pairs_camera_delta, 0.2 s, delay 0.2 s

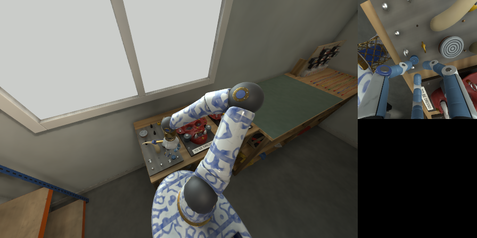R -45 197 739, 0 68 73, 39 -68 63, 27, tips 0 -22 147, 18 11 147, -19 11 147. Base. Camera 1613, 0 -69 -72

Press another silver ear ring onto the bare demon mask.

position x=-11 y=+48 z=-8 rotation rx=-0.6 ry=+7.2 rz=+8.5 grip=+1 thumb thumb_x=+0 thumb_y=+0 thumb_z=+0 index index_x=+0 index_y=+0 index_z=+0 middle middle_x=+0 middle_y=+0 middle_z=+0
